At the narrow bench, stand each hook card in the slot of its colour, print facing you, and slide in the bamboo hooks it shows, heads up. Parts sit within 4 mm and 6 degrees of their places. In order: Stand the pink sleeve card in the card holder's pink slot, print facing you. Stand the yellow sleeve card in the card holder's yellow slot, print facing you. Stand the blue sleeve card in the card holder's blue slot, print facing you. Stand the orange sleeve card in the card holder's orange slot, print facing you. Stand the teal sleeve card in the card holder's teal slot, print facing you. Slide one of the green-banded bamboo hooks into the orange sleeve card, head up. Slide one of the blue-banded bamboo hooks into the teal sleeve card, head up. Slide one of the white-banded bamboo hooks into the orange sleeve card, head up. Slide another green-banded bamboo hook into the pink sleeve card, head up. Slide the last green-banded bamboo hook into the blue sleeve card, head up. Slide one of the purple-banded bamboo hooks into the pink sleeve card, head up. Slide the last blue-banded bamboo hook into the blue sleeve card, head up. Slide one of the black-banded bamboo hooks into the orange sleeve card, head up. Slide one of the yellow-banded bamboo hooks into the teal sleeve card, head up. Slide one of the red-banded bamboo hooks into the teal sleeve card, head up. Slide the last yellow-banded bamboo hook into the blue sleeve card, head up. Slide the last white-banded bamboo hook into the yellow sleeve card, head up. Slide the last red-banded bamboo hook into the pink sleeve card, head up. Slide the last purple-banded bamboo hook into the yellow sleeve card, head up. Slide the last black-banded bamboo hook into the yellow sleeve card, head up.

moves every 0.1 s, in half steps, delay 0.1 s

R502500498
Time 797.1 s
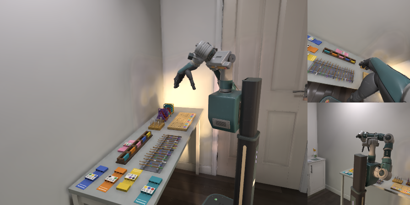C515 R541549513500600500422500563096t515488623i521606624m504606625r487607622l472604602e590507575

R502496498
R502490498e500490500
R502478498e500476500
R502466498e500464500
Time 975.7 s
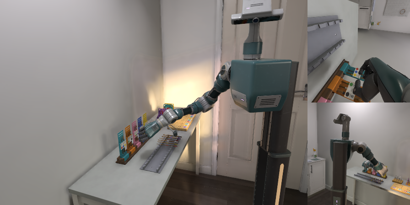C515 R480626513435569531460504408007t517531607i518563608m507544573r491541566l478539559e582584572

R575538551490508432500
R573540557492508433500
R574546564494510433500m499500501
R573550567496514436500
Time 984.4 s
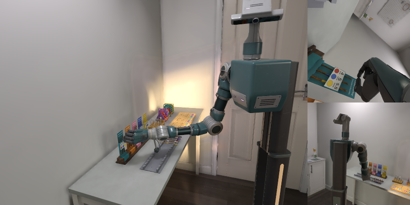C515 R457614497407507536464487408000t517535606i519553608m506544570r490540563l479540556e590612532

R592538527472500432500t500495500m500500502
R581538543475500429500t500499500i499504500m500500502r500500502
R576538556477500427500m500500502l500499501
R575538568482500426500t500501500
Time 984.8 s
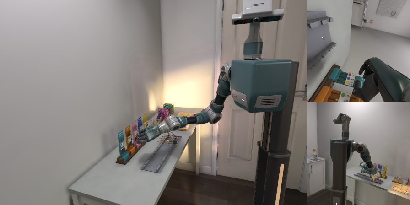C515 R477624504425559529458490410009t517529607i518564608m506543573r490540566l479540558e590598559

R575538578485502427500
R575538588492502426500e482396588
R575540595494504425500l501500501e487410567
R574542600498506428500
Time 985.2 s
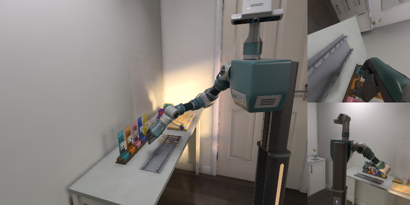C515 R492633518458587525456504410009t517530606i518564608m506543574r490540566l478539559e587579578

R572542602501508433500
R563542596505510442500
R554542582505510452500
R537538555503506468500
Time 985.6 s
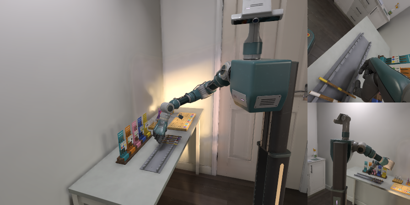C515 R507642537500596527458525413009t517530606i518564608m506543574r490540566l479539560e586571582

R521532533502504482500
R510518512
hold
hold
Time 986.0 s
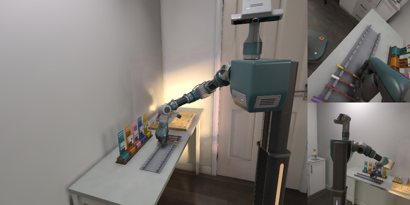C515 R512648544512595528459530414009t517530606i518564608m506543574r490540566l479539560e586571582

hold
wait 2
R500508498502500500500t500503500i500497500
R500518498t501505500i501495500
R502518498i501495500
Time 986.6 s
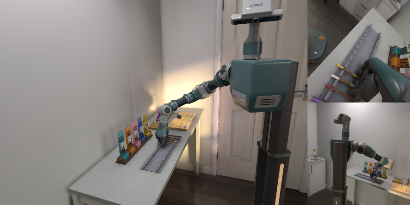C515 R511650544512595529459531414004t518533607i518561608m506543574r490540566l479539560e585572581

R502510498t500503500i501495500
Ri501495500
Ri500495500
Rt500502500i500495500
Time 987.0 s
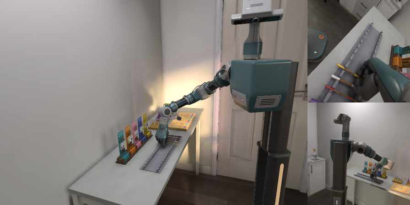C515 R512651544512595529459531414000t517535607i519555608m506543574r490540566l479539560e585573581

Rt500503500i500495500
Rt500503500
Rt500500499i500499499r500500499l500500499
Rm500500499r500500498
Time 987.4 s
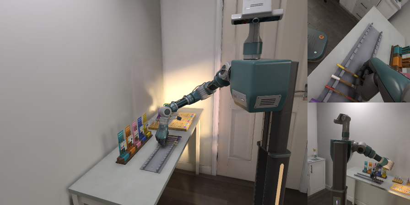C515 R512651544512595529459531414000t517536607i519553609m506543574r490540566l479539559e585573581

Rm500500498l500500498
Rt500502499i500498499
R502496498m500500498r500500499
R502494498i500498499r500500498l500500499
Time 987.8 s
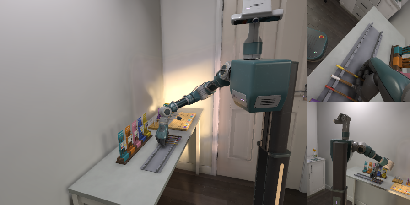C515 R512651544512595529459531414000t517536606i519553608m506543572r490540564l479539558e585573581

R500488498m500500498
R500478498
R500468498r500501499l500500499
R502460498
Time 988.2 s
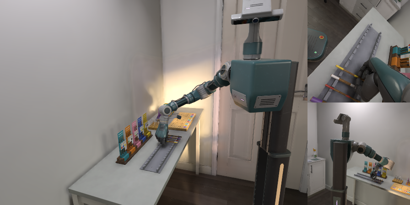C515 R511647544512595529459531414000t517536606i519553608m506543570r490540562l478539557e585571582

R496456501501500506500
R482454506505496515500
R469450511508492530500
R455444517510488547500
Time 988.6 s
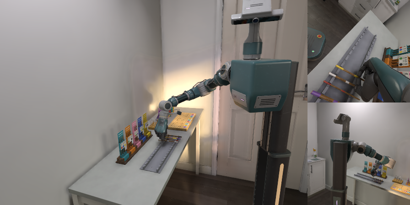C515 R506637546497595532457528414000t517536606i519553608m506543570r490541562l478539556e587566585

R450440522511486560500
R450438522510484564500
R452438520510484564500
R455440519512486564500
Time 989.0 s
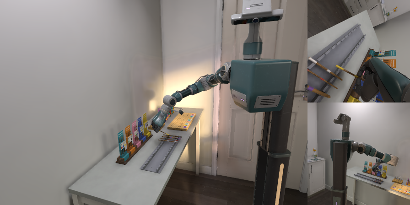C515 R496626550460584536457517412000t517536606i519553608m506543570r490541562l478539556e593556590

R458444515512488564500
R459444511510488566500
R461444510510488566500
R462446512512490566500
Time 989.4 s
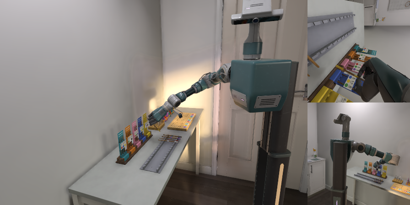C515 R484612553422551536460502409000t517536606i519553608m506543570r490541562l478539556e601558590

R464448516512494564500
R464450516514496565500
R466456513513496562500
R469462510512496556500
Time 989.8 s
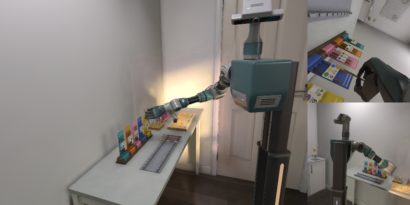C515 R477601557407511535464493407000t517536606i519553608m506543570r490541562l478539556e610580579

R472472508509498543500
R474482508506500528500e480536471
R482492506503500515500e482514488
R493496503503500507500
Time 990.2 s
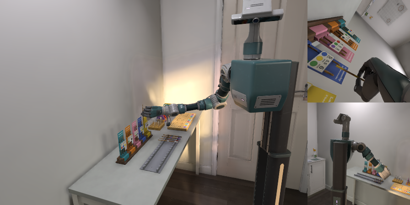C515 R472597559407493535465490407000t517536606i519553608m506543570r490541562l478539556e607589572

hold
hold
hold
hold
R494502501
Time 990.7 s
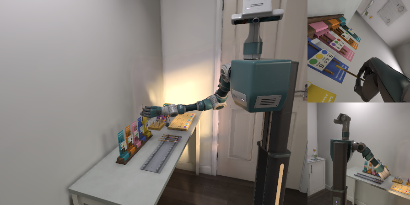C515 R472597559407492535466491407000t517536606i519553608m506543570r490541562l478539556e607589571

R485506505498498502500
R482508506
R487510505
R493510503
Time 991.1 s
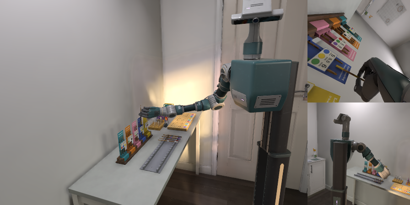C515 R468599560406492534466489406000t517536606i519553608m506543570r490541562l478539556e603589571

R500514498
R503520497
R503522497
R502514498
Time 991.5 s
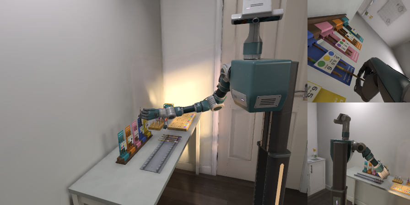C515 R468603560406492534466489406000t517536606i519553608m506543570r490541562l478539556e602591570

R502504498500500500500
hold
hold
R502504498
R502510498
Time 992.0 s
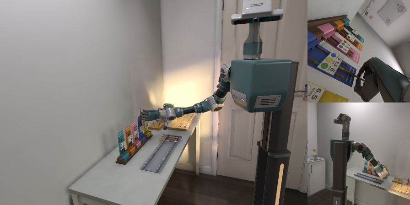C515 R468604560406492534466489406000t517536606i519553608m506543570r490541562l478539556e602591569

R502512498500500502500
R502514498
R502522498498500500500
R500528500499500496500
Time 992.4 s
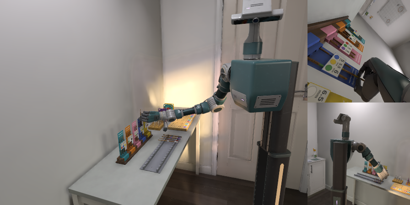C515 R468607560406492534467489406000t517536606i519553608m506543570r490541562l478539556e602593568

R500526500499500496500
R500518500
R502510498
hold
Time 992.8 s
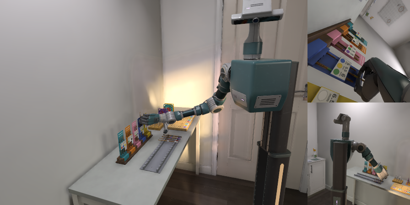C515 R468612561406494534466489407000t517536606i519553608m506543570r490541562l478539556e601594567

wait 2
R503498497t501501500
R507500495498502498500t499500500i500499500
R529504490497502487500t500499500i500501500
R552510485495504474500t500498500i500502500
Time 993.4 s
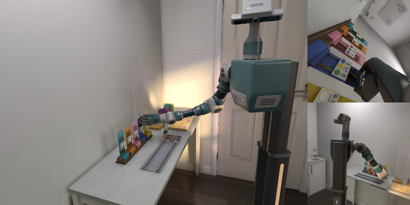C515 R470612560406498535465489407000t517535607i519553608m506543570r490541562l478539556e603593568

R567518484493506456500t501497500i500503500
R567526486491510439500t500493501i498510500m500500502r500500502l500500502
R558528488489510430500t500494501i498510500
R552532489487512428500t500498500m500500502r500499503
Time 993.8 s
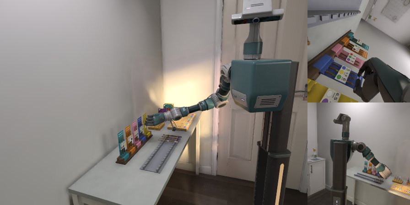C515 R483619558414534539458498409008t517529607i518562608m506543571r490541563l478539558e610578580

R547536490485512427500i500503500m500500502r500500502l501500502
R545538492485512427500m500500502r500500502e423374553
R541538499485512429500r500500501e428404531
R541538501482510433500e444452510
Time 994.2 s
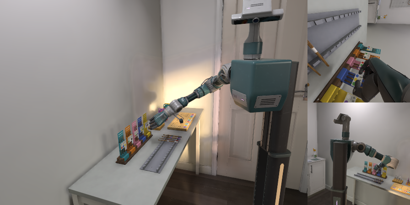C515 R491627556440570540454511412009t517530607i518565608m506543573r490541566l479539559e597556590

R540542497480508432500e458500495
R539550488476506431500
R534554485476506433500
R528556486476504441500
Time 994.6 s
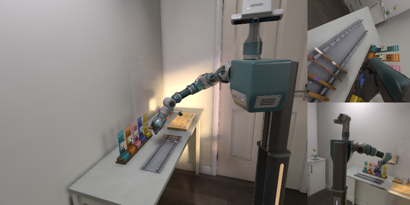C515 R500637555481593531457520412009t517530607i518565608m506543574r490541566l479539560e588560588

R521550488483502457500
R514542493490502473500
R509526496497502487500
hold
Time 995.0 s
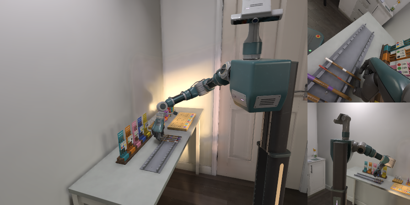C515 R504647553507598521461522410009t517530607i518565608m506543574r490541566l479539560e583568583

hold
hold
hold
R500510498t500504500i500495500
R500518498t500505500
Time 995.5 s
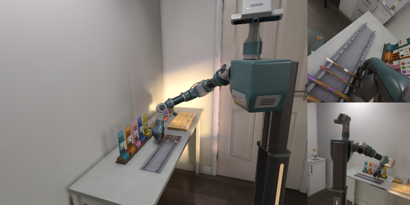C515 R504649553508597521461522411006t517532607i518562608m506543574r490541566l479539560e582568582

R503518497i500494500
R502508498i501494500
Ri501494500
Rt500501499i501494499
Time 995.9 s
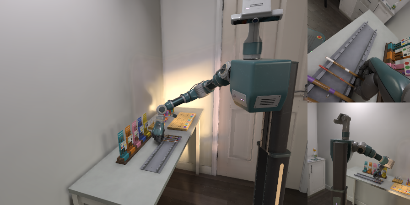C515 R505651553508597521461522411000t517535607i519556609m506543574r490541566l479539560e582570582

Rt500502499i500495499
Rt500499499i500499499
Rt500500499m500500499r500500499l500500499
Rr500500498
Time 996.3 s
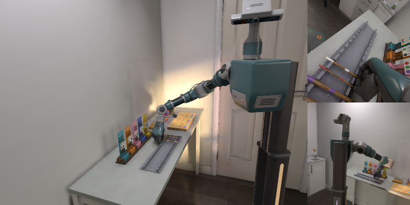C515 R505651553508597521461522411000t517534606i519554608m507543573r490540565l479539559e582570582

Ri500498500m500500498l500500498
hold
Rr500500499
Rt500501500i500498499m500500499
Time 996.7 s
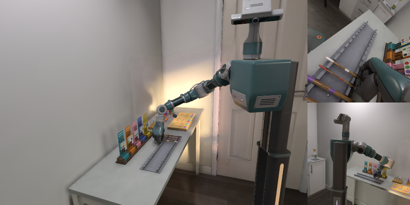C515 R505651553508597521461522411000t517535606i519553608m507543572r490540564l479539558e582570582

R500494498t500502500r500500499l500500499
R500486498m500500499
R502476498m500500499r500500499
R502468498
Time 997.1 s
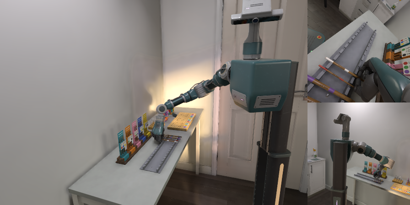C515 R504648553508597521461522411000t517535607i519553608m507544571r490540563l478539557e582569582

R502462498
R494458499500500508500
R485454505503500521500
R473450510508498539500
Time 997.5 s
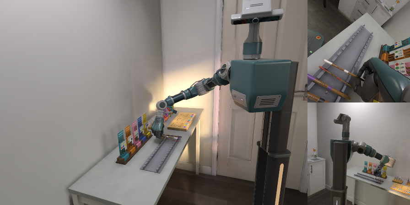C515 R502639554499597522459520411000t517535607i519553608m507544570r490540563l478539557e584564585

R464442515510498556500
R461438518513498569500
R463434520515498573500
R467436517514498567500
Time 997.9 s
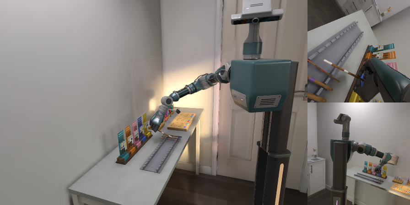C515 R492627559456585531454508412000t517535607i519553608m507544570r490540563l478539557e593553591

R473444512512496556500
R476452507510496549500e532500503
R477450509512496550500
R478442516516496557500
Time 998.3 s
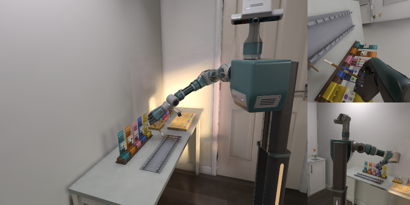C515 R486615562429562535455498411000t517535607i519553608m507543570r490540563l478539557e600551592

R476428525521496564500
R477420532522494568500
R478416536522494566500
R482420535521492562500
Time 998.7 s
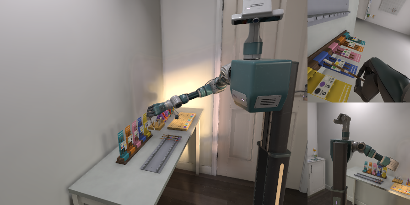C515 R481600567410525537460491409000t517535607i519553608m507543570r490540563l478539557e611568586

R486430534520494549500
R486450528513496532500
R487470520507498516500
R492488507
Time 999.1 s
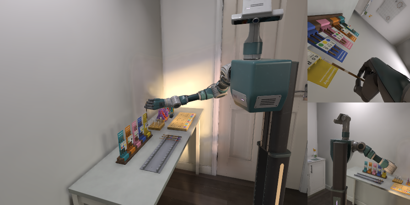C515 R477589574406498535465491407000t517535607i519553608m507543570r490540563l478539557e611572584

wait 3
R502498498
hold
hold
R494502501
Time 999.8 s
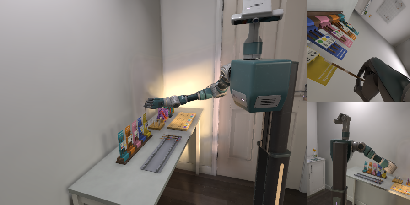C515 R477588574406498535465490407000t517535607i519553608m507543570r490540563l478539557e611572584

R485506505
R482508506498500500500
R487510505
R494512501
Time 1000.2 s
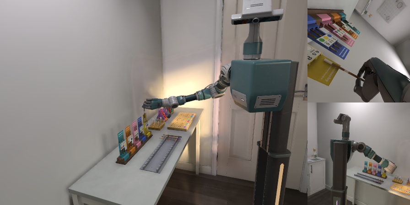C515 R474590575406499535465490407000t517535607i519553608m507543570r490540563l478539557e608572584

R500516500
R502520498
R502522498
R503514497
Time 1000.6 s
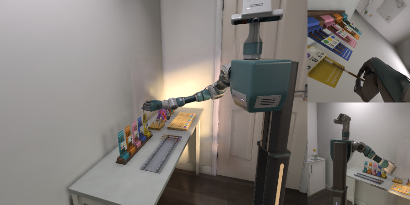C515 R473595575406499535465490407000t517535607i519553608m507543570r490540563l478539557e607574583

hold
hold
R502490498
R502482498
R505478497
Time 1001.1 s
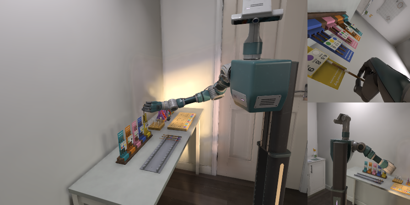C515 R473593575406499535465490407000t517535607i519553608m507543570r490540563l478539557e607574583

R508480493
R510482494
R509486496
hold
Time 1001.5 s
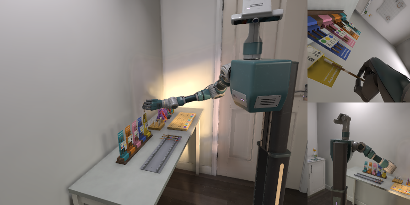C515 R475590575406499535465490407000t517535607i519553608m507543570r490540563l478539557e608573584

hold
hold
R498498500
R496498499
R494498501500502502500
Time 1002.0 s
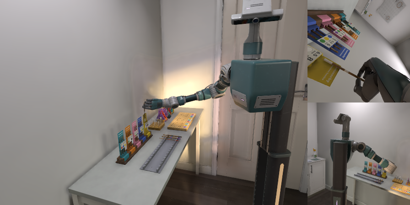C515 R474590575406499535465490407000t517535607i519553608m507543570r490540563l478539557e608573584

R496498501
R498498500
hold
hold
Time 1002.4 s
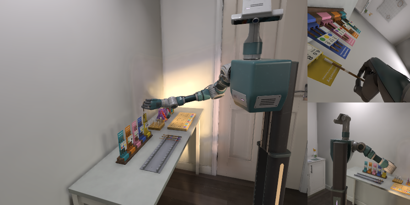C515 R473590575407498536464489407000t517535607i519553608m507543570r490540563l478539557e607573583

hold
R503500497502500502500
R503500497503500505500
R501500496503500507500
hold
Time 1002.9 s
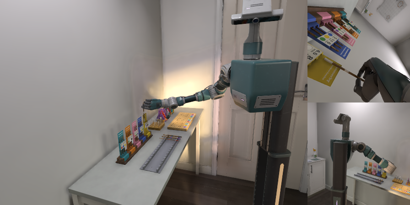C515 R473590575407496536465489407000t517535607i519553608m507543570r490540563l478539557e607575582

hold
hold
hold
R504500499
